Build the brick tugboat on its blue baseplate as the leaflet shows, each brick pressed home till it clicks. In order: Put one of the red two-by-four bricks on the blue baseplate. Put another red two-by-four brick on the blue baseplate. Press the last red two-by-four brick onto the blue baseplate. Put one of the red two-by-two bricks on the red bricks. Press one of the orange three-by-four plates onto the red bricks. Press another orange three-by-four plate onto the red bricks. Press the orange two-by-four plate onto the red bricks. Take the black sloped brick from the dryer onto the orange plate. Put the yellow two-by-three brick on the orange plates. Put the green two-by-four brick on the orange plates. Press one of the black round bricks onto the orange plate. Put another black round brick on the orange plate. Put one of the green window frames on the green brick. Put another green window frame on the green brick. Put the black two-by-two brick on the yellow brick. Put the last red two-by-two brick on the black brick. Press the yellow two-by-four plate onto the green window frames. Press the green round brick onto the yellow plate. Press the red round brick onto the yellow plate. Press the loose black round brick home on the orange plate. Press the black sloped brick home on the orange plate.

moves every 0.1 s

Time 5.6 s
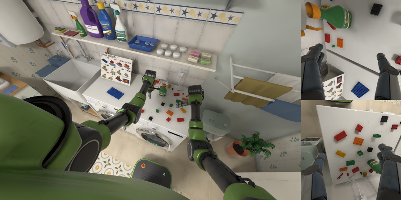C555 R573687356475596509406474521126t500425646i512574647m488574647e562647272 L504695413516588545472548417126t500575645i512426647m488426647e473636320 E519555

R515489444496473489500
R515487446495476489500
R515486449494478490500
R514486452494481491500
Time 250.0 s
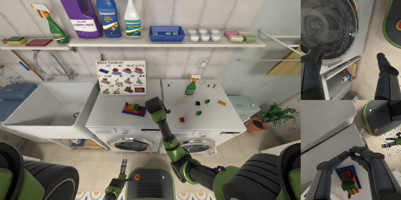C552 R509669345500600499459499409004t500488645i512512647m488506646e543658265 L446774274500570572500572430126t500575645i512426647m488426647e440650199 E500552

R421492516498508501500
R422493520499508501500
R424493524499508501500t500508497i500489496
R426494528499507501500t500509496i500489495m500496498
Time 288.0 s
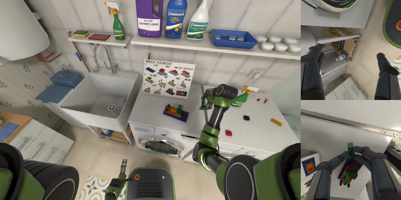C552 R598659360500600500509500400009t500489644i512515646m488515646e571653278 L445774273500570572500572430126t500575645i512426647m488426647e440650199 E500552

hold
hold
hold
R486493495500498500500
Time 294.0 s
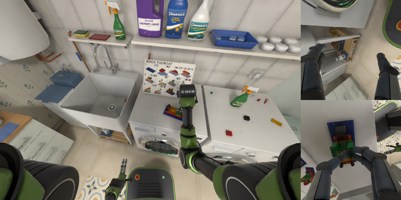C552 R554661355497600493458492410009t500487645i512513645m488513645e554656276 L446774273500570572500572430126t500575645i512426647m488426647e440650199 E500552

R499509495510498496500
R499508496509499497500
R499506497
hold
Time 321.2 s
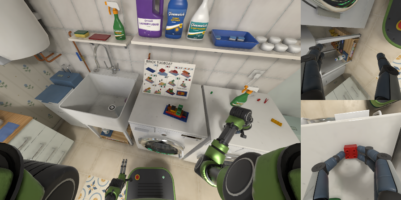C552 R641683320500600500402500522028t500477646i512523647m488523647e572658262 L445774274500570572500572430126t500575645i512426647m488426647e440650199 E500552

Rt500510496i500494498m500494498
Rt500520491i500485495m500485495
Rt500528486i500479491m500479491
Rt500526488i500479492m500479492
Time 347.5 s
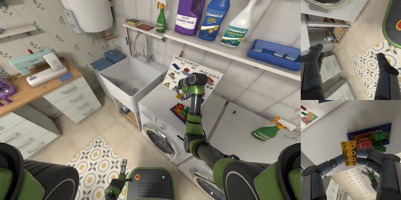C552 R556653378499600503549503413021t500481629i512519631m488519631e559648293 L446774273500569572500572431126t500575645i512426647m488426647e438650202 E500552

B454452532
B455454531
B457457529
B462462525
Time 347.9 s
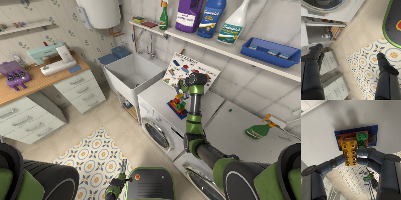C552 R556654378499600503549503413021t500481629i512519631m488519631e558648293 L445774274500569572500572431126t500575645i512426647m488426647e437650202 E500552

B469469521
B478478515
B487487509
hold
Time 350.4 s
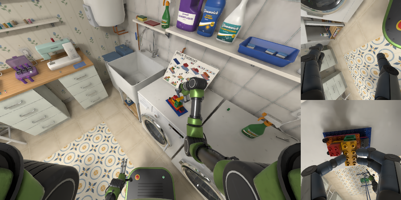C552 R559661377499600502548503412021t500481628i512519631m488519631e560651287 L446774273500570572500572430126t500575645i512426647m488426647e440650199 E500552

R500512498
hold
hold
hold
R500500498499500500500
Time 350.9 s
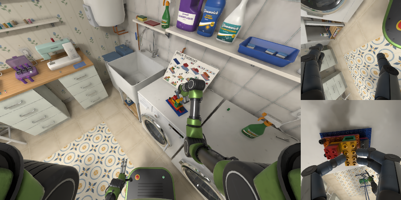C552 R559664377501600501549500413021t500481628i512519631m488519631e560651286 L446774273500570572500572430126t500575645i512426647m488426647e440650199 E500552

hold
R499502499t500504498m500496498
R499503499
R500504499
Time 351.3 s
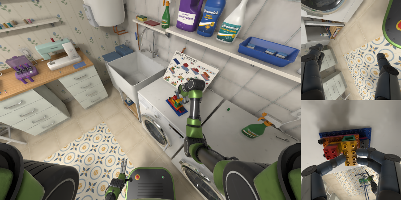C552 R558665377501600500549499413021t500481629i512519631m488519631e560651286 L446774273500570572500572430126t500575645i512426647m488426647e440650199 E500552

R500505499
R500507499
R500510499
R500512499
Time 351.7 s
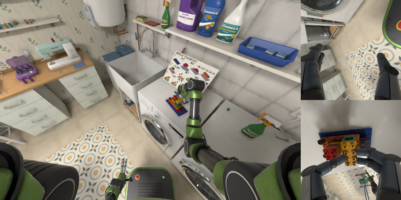C552 R559666377501600500549500413021t500481628i512519630m488519630e560651286 L446774274500569572500572431126t500575645i512426647m488426647e440650199 E500552

R500513499
R500514499
R501516499t500503500i500496500m500496500
R501516499
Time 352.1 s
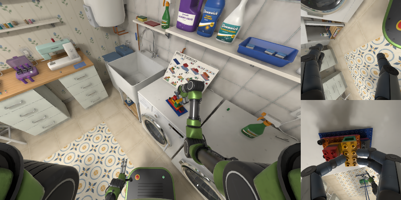C552 R559667378501600501549501413022t500481627i512520629m488520629e560651287 L446774274500569572500572431126t500575645i512426647m488426647e440651200 E500552

hold
R501512499
R500508499
R500504499
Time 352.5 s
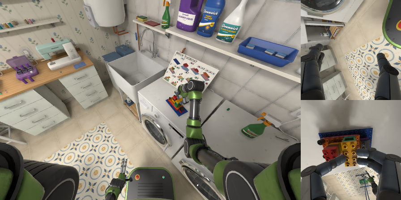C552 R559667378500600501549501413022t500481627i512520630m488520629e560651286 L446774274500569572500572431126t500575645i512426647m488426647e440651200 E500552

R500501499
R500500499
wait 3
R500501499t500502499i500498499m500498499
R500500499t500500499i500500499m500500499
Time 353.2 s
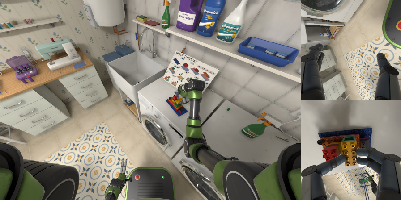C552 R558666377500600500549499413021t500481628i512519630m488519630e560651286 L446774274500570572500572430126t500575645i512426647m488426647e440650199 E500552

Rt500498500i500502500m500502500
R500498499t500497500i500503500m500503500
R500495499t500496500i500504500m500504500
R500491499i500503500m500503500
R500484499t500498501
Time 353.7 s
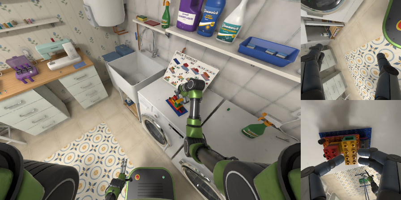C552 R558665377500600500549499413029t500477628i512523630m488523630e560651286 L446774273500570572500572430126t500575645i512426647m488426647e440650199 E500552

R500478499
R500472499t500499501
R500471499t500499501
R500479499
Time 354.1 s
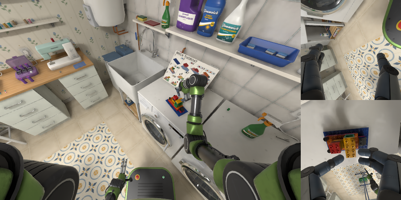C552 R558656376501600500549500413030t500476629i512523631m488523630e560649290 L446774273500570572500572430126t500575645i512426647m488426647e440650199 E500552

R500488499
hold
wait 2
Rt500499500
Rt500493506i500506506m500506506
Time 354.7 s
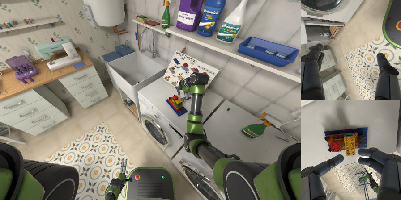C552 R558654377500600500549499413031t500475630i512524631m488524630e560648291 L446774273500570572500572430126t500575645i512426647m488426647e440650199 E500552

Rt500478515i500521515m500521515
Rt500461517i500539517m500539517
Rt500460511i500543510m500543510
Rt500473503
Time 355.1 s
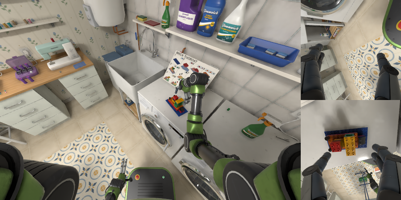C552 R558654377500600500549499413114t500435648i512566648m488566648e560648291 L446774273500570572500572430126t500575645i512426647m488426647e440650199 E500552

Rt500485498i500514498m500514498
Rm500504499
hold
R502498499t500503500i500497500m500496500
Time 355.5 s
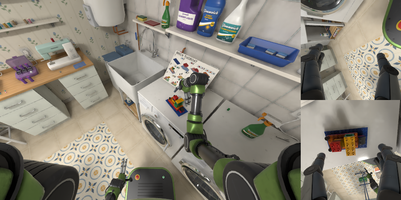C552 R558654377500600500549499413126t500426646i512573647m488574647e560648291 L446774273500570572500572430126t500575645i512426647m488426647e440650199 E500552

R512489499t500511500i500488500m500488500
R526482498500501500500t500511500
R547485497500506500500t500510499i500490499m500490499
R564497496500511500500t500510499i500490499m500490499
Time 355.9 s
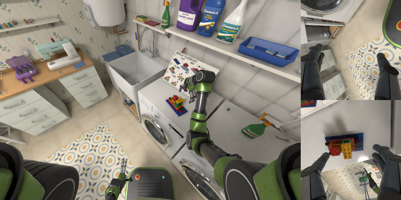C552 R569650376500600500546499411104t500438646i512560647m488560647e564647293 L446774273500570572500572430126t500575645i512426647m488426647e440650199 E500552

R576509495500516500500t500511500i500489500m500489500
R580515495500520500500t500511500i500488500m500488500
R581517494500523500500t500512500i500487500m500487500
R581517494500525500500t500511500i500488500m500488500
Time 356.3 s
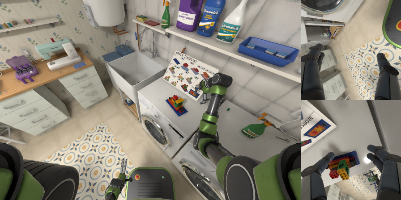C552 R595655375499600499524499403076t500452646i512545646m488545646e573646291 L445774273500570572500572430126t500575645i512426647m488426647e440650199 E500552

R581517494500525499500t500511500i500488500m500488500
R581517495500526499500t500512500i500488500m500488500
R581517495500526499500t500512500i500488500m500488500
R581516495500526499500t500512500i500488500m500488500
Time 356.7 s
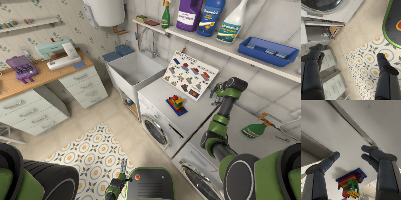C552 R623661373499600499493499400049t500466646i512532647m488532647e582644290 L445774273500570572500572430126t500575645i512426647m488426647e440650199 E500552

R581516494501524499500t500512500i500488500m500489500
R581516495501523499500t500503499i500498499m500498499
R576517495501520499500t500507498i500495499m500495499
R569517495500516499500t500502500i500499500m500499500
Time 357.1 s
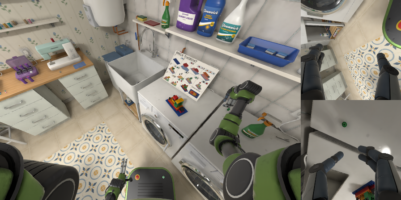C552 R650667372498600499468499405033t500474645i512525646m488525646e593639291 L445774273500570572500572430126t500575645i512426647m488426647e440650199 E500552

R555519496500511498500t500505499i500496500m500496500
R542520497t500505499i500496499m500496499
R523515499t500500501i500500501m500500501
R510507499t500502500i500498500m500498500
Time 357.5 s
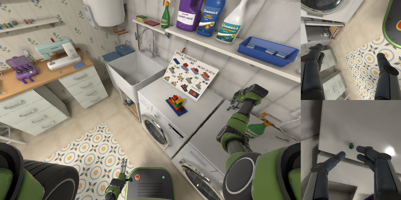C552 R664674371499600499461499408027t500478645i512522646m488522646e600634292 L445774273500570572500572430126t500575645i512426647m488426647e439650199 E500552

Rt500499501i500501501m500501501
R499499499
hold
Rt500499500
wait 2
R498498500
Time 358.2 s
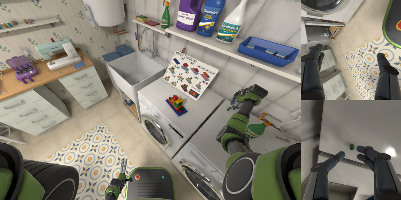C552 R664674371500600499461499408028t500477645i512522647m488522647e600634292 L445774273500570572500572430126t500575645i512426647m488426647e440650199 E500552

hold
hold
hold
R498512499501500500500
R497524498
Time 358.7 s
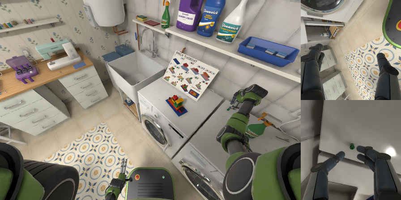C552 R664674371500600500461500408028t500477645i512522647m488522647e600634292 L445774273500570572500572430126t500575645i512426647m488426647e440650199 E500552

R497530498
R498524499
R499515499
hold
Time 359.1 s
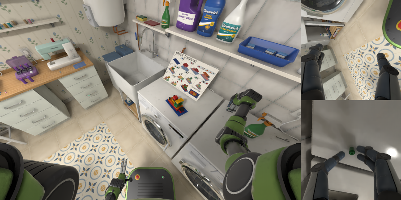C552 R663683371500600500461500408028t500477645i512522647m488522647e599636291 L445774273500570572500572430126t500575645i512426647m488426647e440650199 E500552

hold
hold
hold
Rt500504500i500495500m500495500
hold
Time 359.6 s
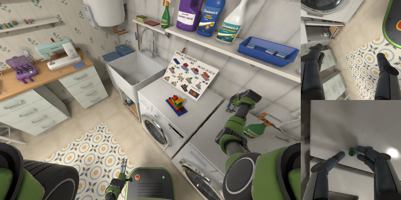C552 R663684371500600500461500408027t500477645i512522647m488522647e599636291 L445774273500570572500572430126t500575645i512426647m488426647e440650199 E500552

Rt500504500i500495500m500495500
Rt500504500i500495500m500495500
Rt500504500i500495500m500495500
Rt500504500i500495500m500495500
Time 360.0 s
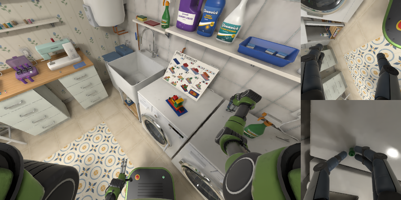C552 R663684371500600500461500408016t500483645i512515647m488515647e599636291 L445774273500570572500572430126t500575645i512426647m488426647e440650199 E500552

Rt500504500i500495500m500495500
Rt500504500i500495500m500495500
Rt500499500i500499500m500495500
Rt500499500m500495500
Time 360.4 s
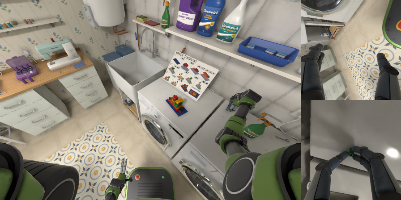C552 R663684371500600500461500408009t500485646i512512647m488510647e599636291 L445774273500570572500572430126t500575645i512426647m488426647e440650199 E500552

Rm500495500
Rt500503499i500497499m500499499
Rt500507498i500494498m500498498
Rm500498498
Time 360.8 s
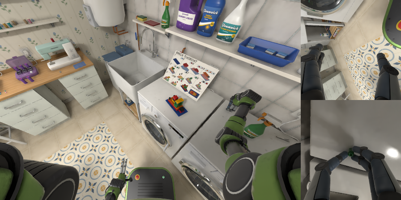C552 R663684371500600500461500408007t500485645i512512647m488507646e599636291 L445774273500570572500572430126t500575645i512426647m488426647e440650199 E500552

R499497499t500507497i500493497m500496498
R499493499t500506498i500492497
R499488499
R499482499t500506498i500491497
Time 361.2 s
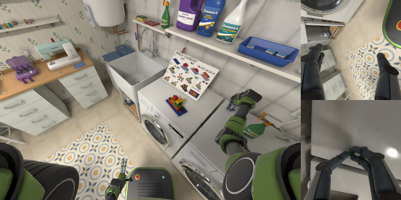C552 R663683371500600500461500408004t500487645i512512647m488505645e599636291 L445774273500570572500572430126t500575645i512426647m488426647e440650199 E500552

R499476499
R499471499
R499474499t500507497
R499483499i500491496
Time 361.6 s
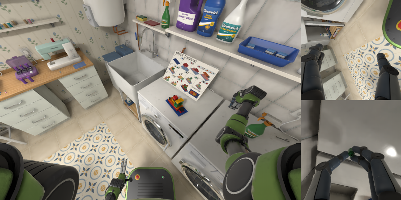C552 R663674371500600500461500408004t500487645i512511647m488505645e600635292 L445774273500570572500572430126t500575645i512426647m488426647e440650199 E500552

Ri500490496
Rm500497499
R500498500t500507497
hold
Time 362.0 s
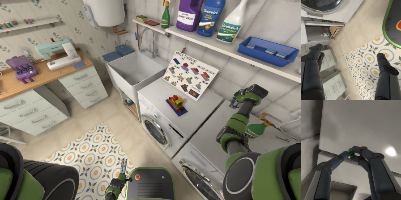C552 R663673371500600500461500408004t500487644i512511647m488505645e600634292 L445774273500570572500572430126t500575645i512426647m488426647e440650199 E500552

hold
R482493499t500508497i500489495
R463487499500499500500m500497499
R441482500500494500500i500488495
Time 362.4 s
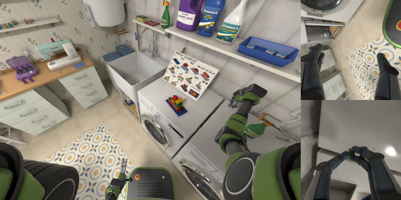C552 R659671371500600500461500408003t500487644i512511647m488505645e597636291 L445774273500570572500572430126t500575645i512426647m488426647e439650199 E500552

R428481500499489500500
R420481501498484500500
R417481501498480500500
R416481501497477501500
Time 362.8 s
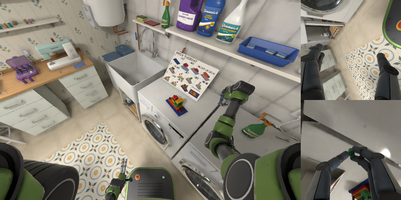C552 R637666372501600499473500404003t500487644i512511647m488505645e586644289 L445774273500570572500572430126t500575645i512426647m488426647e440650199 E500552

R415481500497475501500
R415481500497474500500
R415481500498474500500
R415481500498474500500
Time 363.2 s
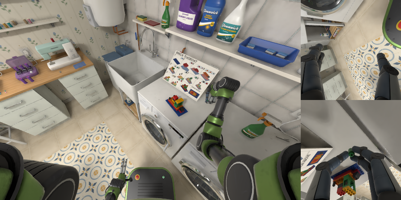C552 R606659372502600497506497400003t500487644i512511647m488505645e576647289 L445774273500570572500572430126t500575645i512426647m488426647e440650199 E500552

R415481500498474500500
R415481501498475499500
R416482501498477499500
R419485500498480500500
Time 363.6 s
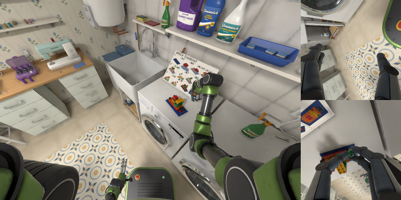C552 R577653372505600496534494406003t500487644i512511647m488505645e566648291 L446774273500570572500572430126t500575645i512426647m488426647e440650199 E500552

R426491500498484500500
R442503500499489500500
R459514499
R477516499
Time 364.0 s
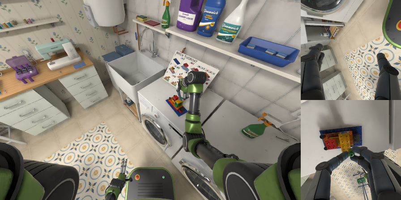C552 R556652373507600495548492413003t500487644i512511647m488505645e558648292 L446774273500570572500572430126t500575645i512426647m488426647e440650199 E500552

Rm500498500
hold
hold
hold
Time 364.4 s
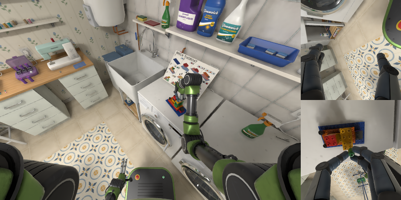C552 R553655373506600495548493413003t500487644i512511647m488505646e557649290 L446774273500570572500572430126t500575645i512426647m488426647e440650199 E500552

hold
hold
R501499499i500487494
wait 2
R502507499
R502513499
R502513498
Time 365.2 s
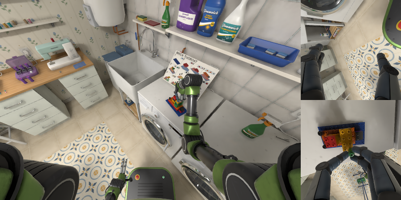C552 R554657373506600495548493413003t500487644i512511647m488505646e557649289 L446774273500570572500572430126t500575645i512426647m488426647e440650199 E500552

hold
hold
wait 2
R499500500
R498500500500500501500
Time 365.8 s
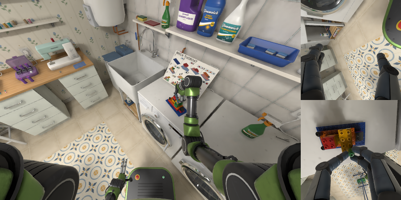C552 R554659372506600495548493413003t500487644i512511647m488505646e557650288 L446774273500570572500572430126t500575645i512426647m488426647e440650199 E500552

hold
hold
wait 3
R501500499
R501501499
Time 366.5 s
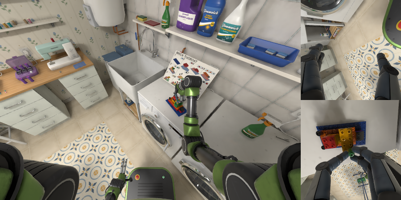C552 R554659373505600495548493413003t500487644i512511647m488505646e557650288 L446774273500570572500572430126t500575645i512426647m488426647e440650199 E500552

R500503499
R500503499
hold
hold
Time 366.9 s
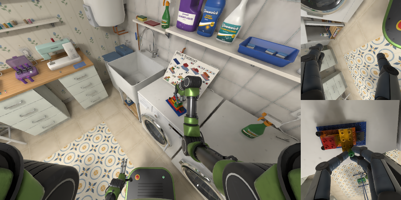C552 R554660373505600495548493413003t500487644i512511646m488504646e557650288 L446774274500570572500572430126t500575645i512426647m488426647e440650199 E500552

R500499499
R500497498m500500499
R500496498
hold
